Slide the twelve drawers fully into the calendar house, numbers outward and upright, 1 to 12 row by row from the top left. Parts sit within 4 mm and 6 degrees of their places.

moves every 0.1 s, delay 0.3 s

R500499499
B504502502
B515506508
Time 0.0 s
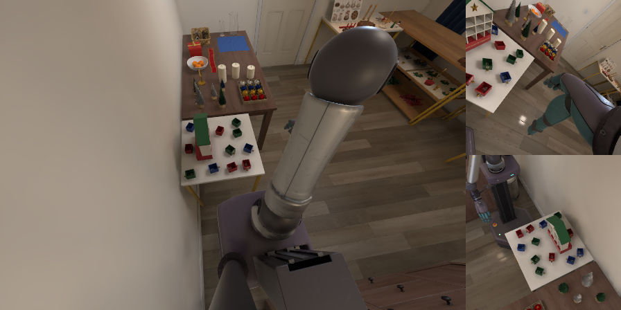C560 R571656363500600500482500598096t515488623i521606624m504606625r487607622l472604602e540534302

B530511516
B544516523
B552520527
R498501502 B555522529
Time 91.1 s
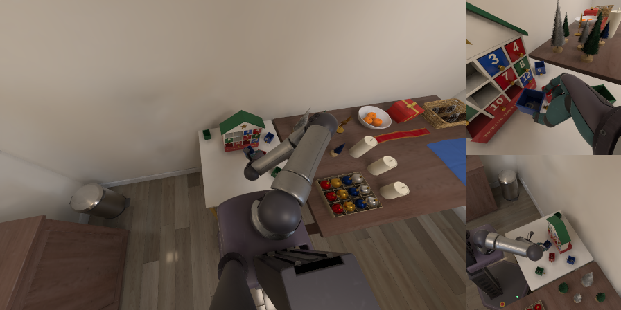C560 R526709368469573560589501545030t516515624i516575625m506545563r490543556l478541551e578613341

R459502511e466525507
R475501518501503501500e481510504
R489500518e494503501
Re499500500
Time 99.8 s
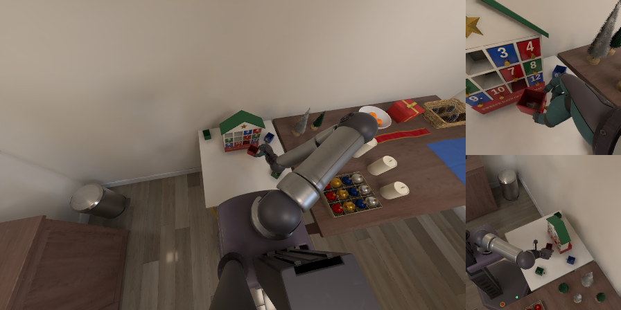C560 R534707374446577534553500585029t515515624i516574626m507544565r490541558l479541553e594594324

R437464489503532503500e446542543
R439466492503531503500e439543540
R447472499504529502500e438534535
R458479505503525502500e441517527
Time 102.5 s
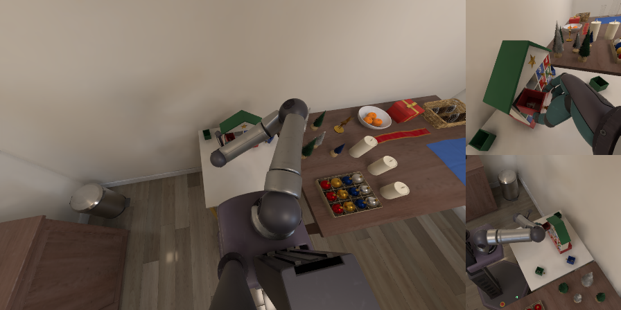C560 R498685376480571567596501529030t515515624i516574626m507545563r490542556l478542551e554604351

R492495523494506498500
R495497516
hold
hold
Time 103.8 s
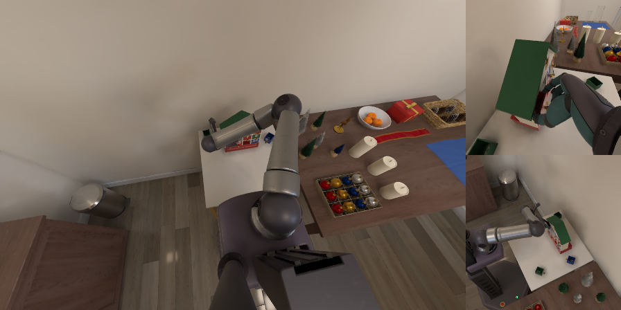C560 R495684385489579561598500518032t514513624i516576626m507545563r490542556l478542551e547600352

R484500482t501500500m500500506r500499506e473493502
R481500489502500500500i499500500m500500505r500499505l500500502e470493502
R481500497t500501500r500499505l500500502e477497502
R487499509r500500502
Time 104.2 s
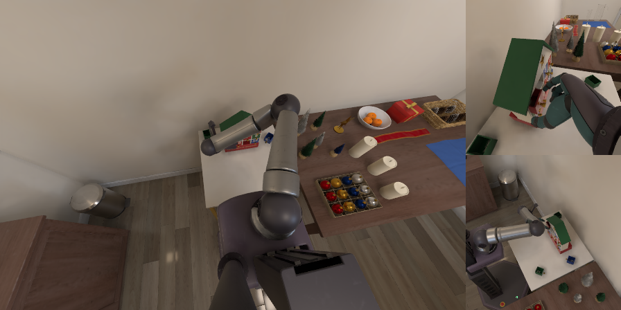C560 R493685381488577562598500519045t515505625i516587626m507543570r490541560l479539555e546600352

R492499518r500500501l500500502
R497499518
Rl501500502
hold
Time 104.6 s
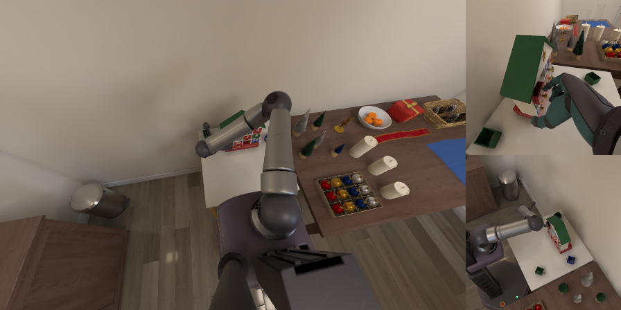C560 R488684381488577563598500518044t515506625i515587626m507543574r490540565l478539557e538598353

hold
hold
R507501494500494500500
R513502488499488500500
R524505482498479500500
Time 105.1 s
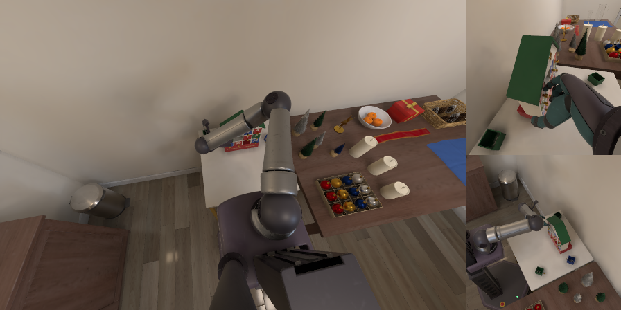C560 R487684385488577563598500518044t515506625i514587626m507543574r490540566l479539559e538598353

R532507480498473499500
R542511479497468499500e555476482
R548514478497465498500e562474476
R553516478497463498500
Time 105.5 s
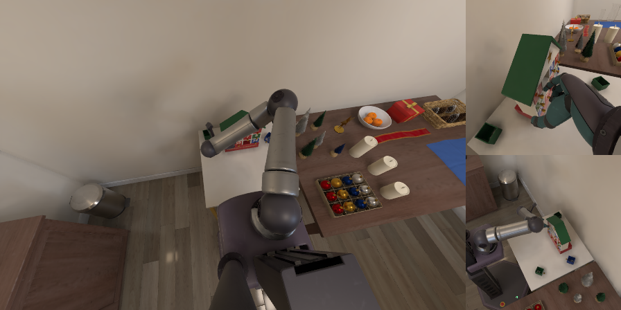C560 R490685382482577561596500529044t515506625i515587626m507543574r490540566l479539559e542595352

R555517478497461498500
R556518478497461497500
R556518479497461497500
R556518480498461496500
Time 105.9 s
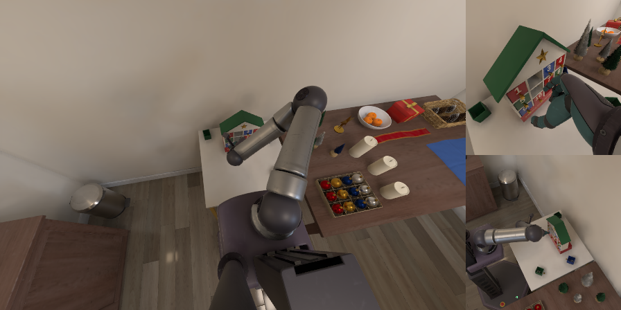C560 R505690375461579546576500565044t515506625i515587626m507543574r490540566l479539559e560587345

R555518481498461496500
R553518482499463496500
R550517483499466497500e565517430
R543515486500471497500e562529427
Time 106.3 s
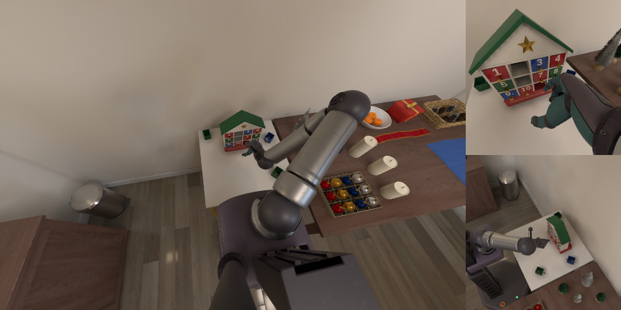C560 R521696368448582524541500591044t515506625i515587626m507543574r490540566l479539559e580580331

R533513489500477497500e556540428
R522511491500481498500e556568412
R522510495500486497500e551599391
R526508497501487497500e534619387
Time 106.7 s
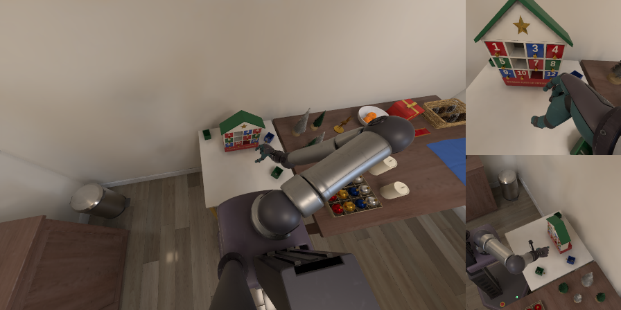C560 R536701362445583503506500600044t515506625i515587626m507543574r490540566l479539559e600583310

R531506497501486496500e513608406
R537509492501478497500e496591433
R541514488501470497500e489569463
R546518486501464498500e489552486
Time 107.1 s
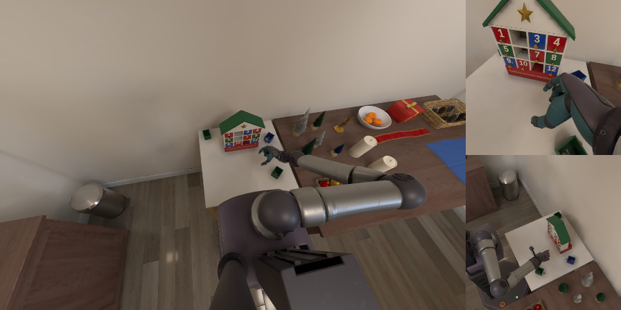C560 R543705360448585493489501599044t515506625i515587626m507543574r490540566l479539559e616609280

R547519485502461498500
R543519486502462498500
R538518488502464498500
R530517491502470498500
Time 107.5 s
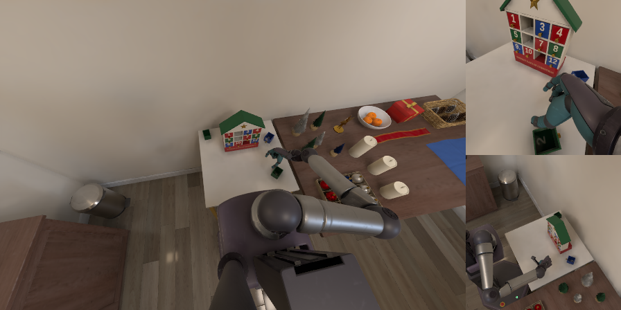C560 R557710356455587479459501591044t515506625i515587626m507543574r490540566l479539559e615635263

R523515493502476498500e497507524
R514511495501485499500
hold
hold
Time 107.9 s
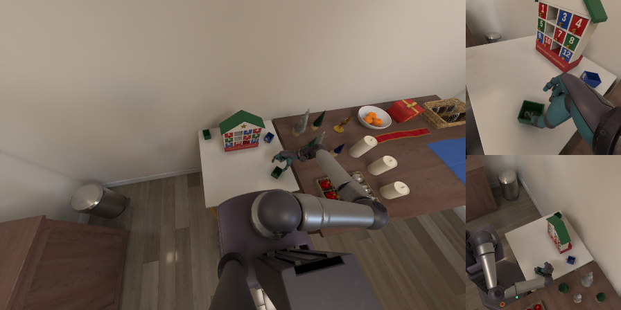C560 R570716352468588466428500569044t515506625i515587626m507543574r490540566l479539559e613640269

hold
hold
hold
hold
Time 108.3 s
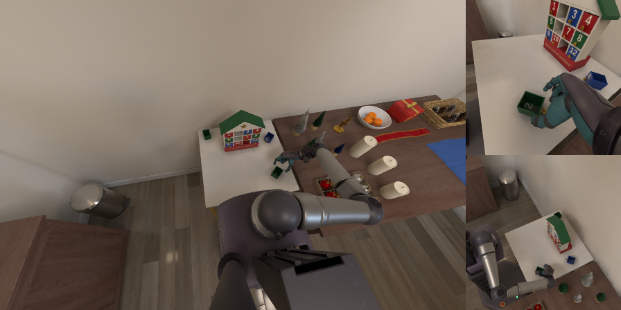C560 R572718351471589464422500562044t515506625i515587626m507543574r490540566l479539559e613642273

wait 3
R498506499t500504500i501498500
R498512499
R498517499t500504500i500497500
R499518499t500504500i500497500
R499514499i500497500
R500510500t500503500i500497500
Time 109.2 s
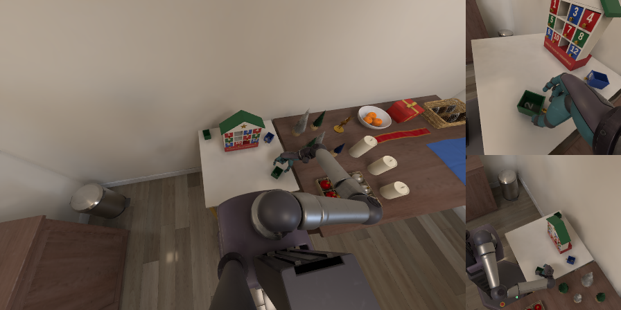C560 R572720351471589464422500562040t515510625i515586626m507543574r490540566l479539559e612642273

Rt500503500i500497500
R499502500t500503500i500496500
Rt500503500i500495500
Rt500504500i500495500
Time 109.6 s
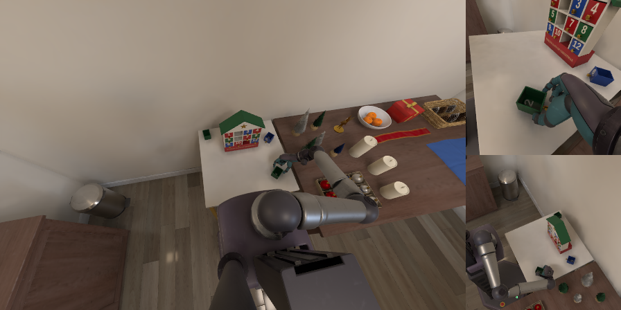C560 R572725351471589464422500562034t515513625i515582626m507543574r490540566l479539559e612645274

Rt500499500i500499500
R499498499t500506499i500493499m500500499
R498492498500505500500t501513498i501487498m500500497r500500497l500500498
R496484497500511500500t501518497i502482497e503495480
R493475496499519500500i502483497m500500497r500500497l501500497e504491467
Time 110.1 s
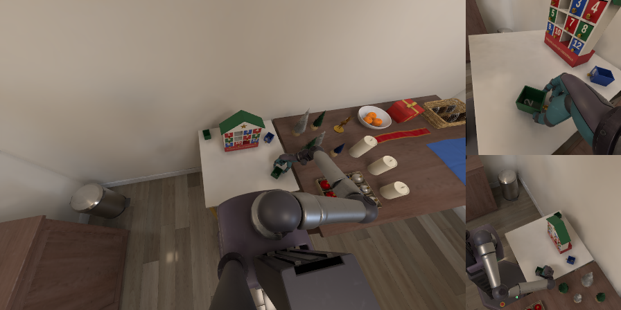C560 R572725351471589464422500562031t515515625i515578626m507543574r490540566l479539559e611645275

R490468495499525501500t501519497i502481496m500500497r500500497
R485462495499531502500m500500497l501501498e506476454
R481458494499534502500m500500497r500500497l500500498e509457458
R475455495499536502500e511437467
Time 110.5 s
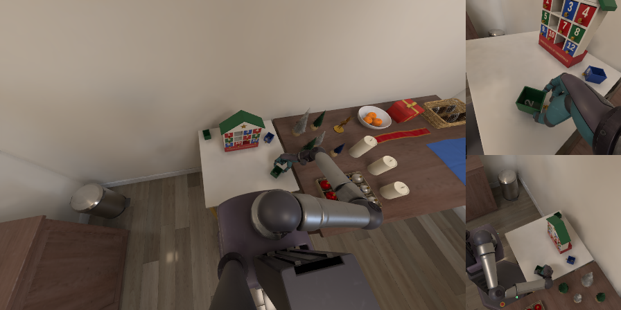C560 R571720351467589467430500572028t515517624i515576626m507543570r490540563l479539556e612644270

R471454495499536502500m500500497r500501497l500500498e511417481
R467455497499536503500e507404501
R465458498499536503500m500500497r500501498l500501498
R468465500500531503500
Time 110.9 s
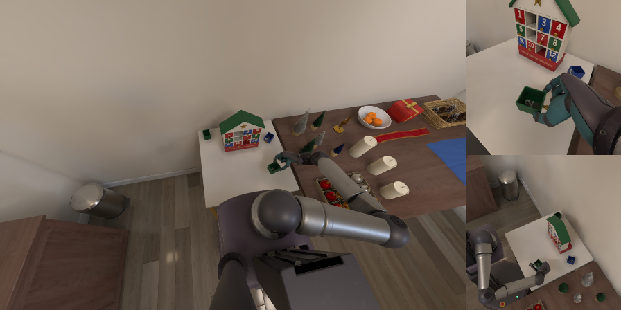C560 R564707350456588481461500592028t515517624i515576625m507543567r490540560l479539554e615632257

R472472501500526503500m500501498r500501498l500501499
R476478503501521502500
R476480504501520502500e467429568
R470478508501524502500m500501500r499502499l500501499e455434580
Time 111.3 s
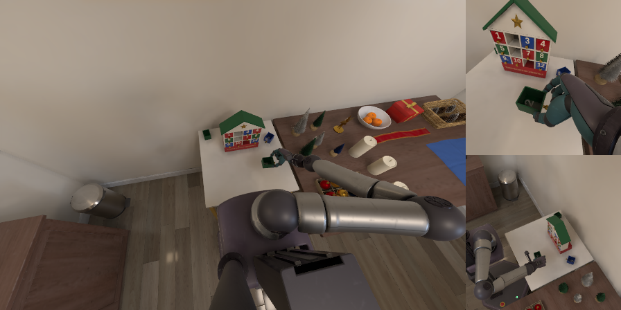C560 R554695350450586497497501600028t515517624i515576625m507544564r490541557l478540552e616600261

R462476512501530502500e447445586
R457477515501534502500e442461589
R455482517501536501500e443482588
R454488519501537501500e444501588
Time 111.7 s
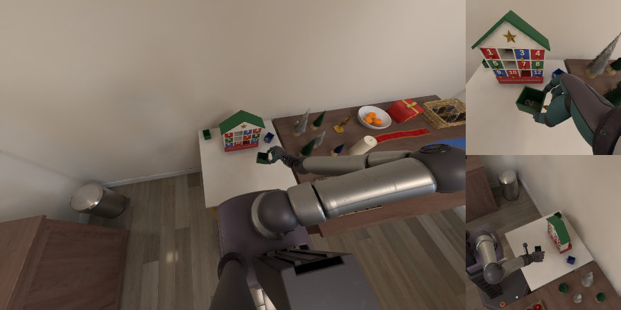C560 R546688352448585508517501598029t515517624i515576625m507545563r490542556l478541551e607575282

R453494522501537501500e444518586
R453500524501537501500e443531582
R455505526501536501500e443540574
R459508525501535501500e446543563
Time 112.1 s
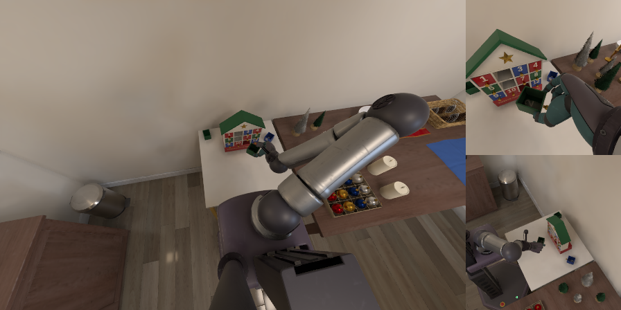C560 R531681359454583531558501582029t515517624i515576625m507545563r490543555l478542551e590566310

R464509524501533501500e451542551
R472508521501528501500
R480507518501522501500
R488504512501514500500
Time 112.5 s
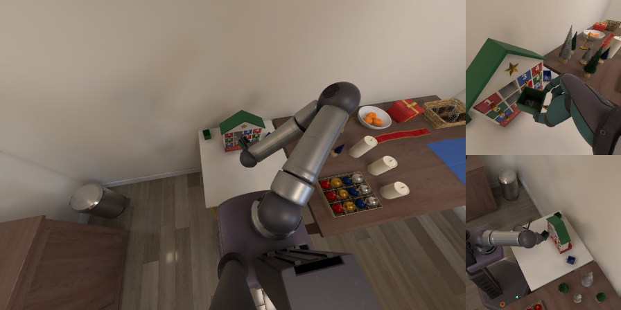C560 R518683369469582548585501553029t515517624i515576625m507545563r490543555l478542551e573576334

hold
R498500502500503500500
R501500500
hold
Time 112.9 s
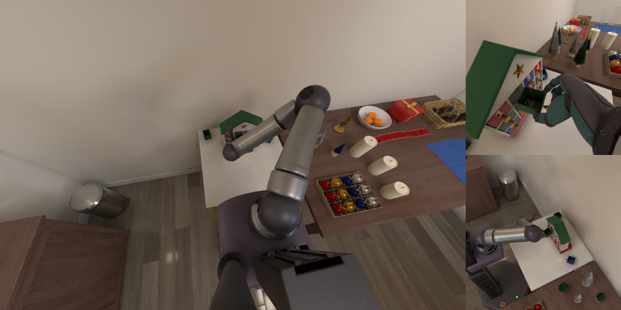C560 R513685374480581555594501533029t515517624i515576625m507545563r490543556l478542551e562586344

hold
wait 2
R501499499
hold
hold
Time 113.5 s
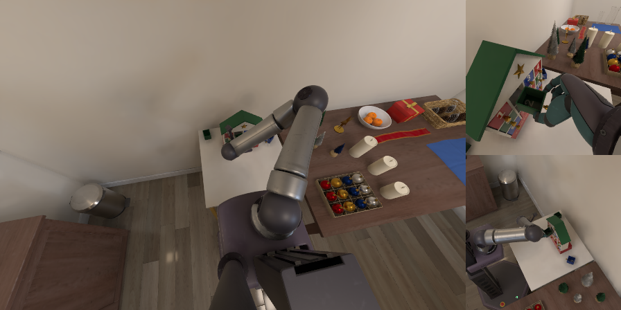C560 R512685375482582555595501530029t515517624i515576625m507545563r490543555l478542551e560586345

R501499500502500501500
R501500501504501502500
R501500503504501502500
R500500504
R501501506
R501502506
R500500509498503499500
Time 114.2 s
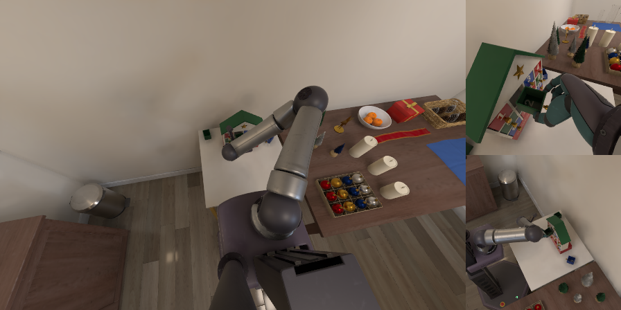C560 R512685375481580557595501530029t515517624i515576625m507545563r490543556l478542551e561587345

R496497511495505499500
R491494516493508498500
R489493521491509497500
R489494524492508497500
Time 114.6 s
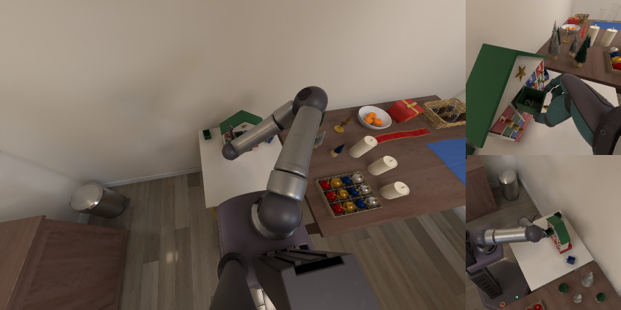C560 R513685377481579558595501530029t515517624i515576625m507545563r490543555l478542551e561587345

R491496524494506498500e491505505
R494497517e496505503
Re499504502
R500499503
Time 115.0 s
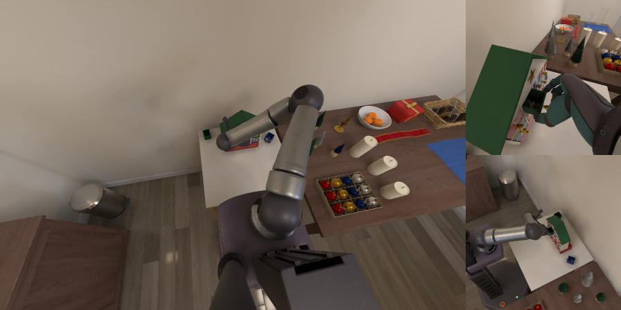C560 R510684384488584552598501520029t514516624i515576625m507545563r490543555l478542551e557587346

hold
hold
hold
R501500499t501510499i501491499
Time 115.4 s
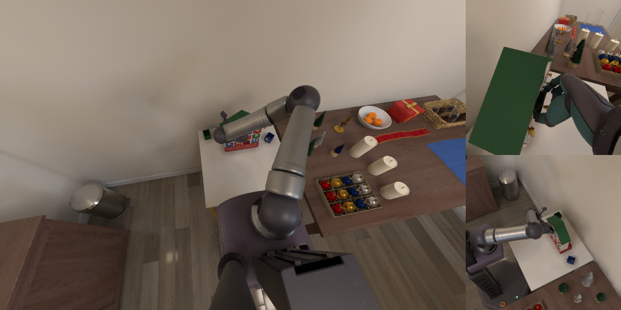C560 R509684388491586550598501518029t515516624i515576625m507545563r490543555l478542551e556588347

Rt499500500i500499500
Rt500498500i500502500
R500500498501500500500t500496500i500504500
R500500491505500501500t500491500i500510500m500499503r500499502l500499501
R499501484509499502500t501491500i500509500m500499507r501496504l501497503
